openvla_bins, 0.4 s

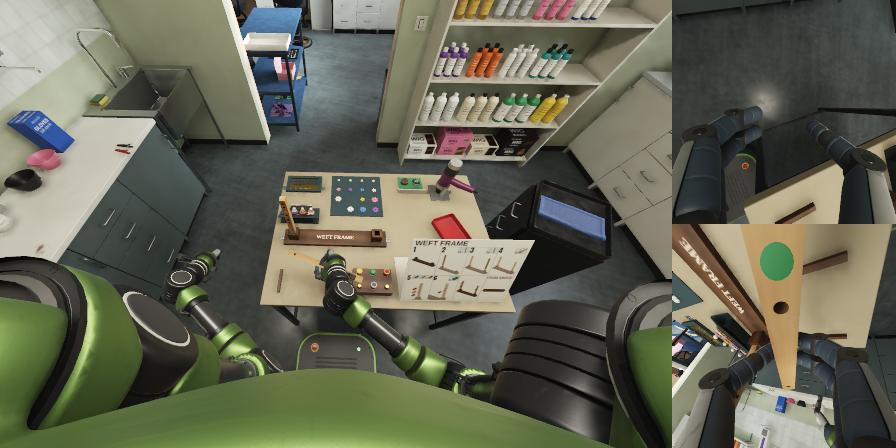R -51 149 828, -38 7 92, -33 92 -21, 15, tips 0 -15 144, 12 17 146, -12 17 146. L -477 161 868, -27 20 94, 40 -87 30, 48, tips 0 33 145, 12 -32 147, -12 -32 147. Base. Camera 955, 0 -51 -86

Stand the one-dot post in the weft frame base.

150 107 125 166 139 89 2 128 128 129 128 127 127 128 127 127 167 105 183 159 125 84 97 128 128 128 128 128 128 128 128 128 128 128 128
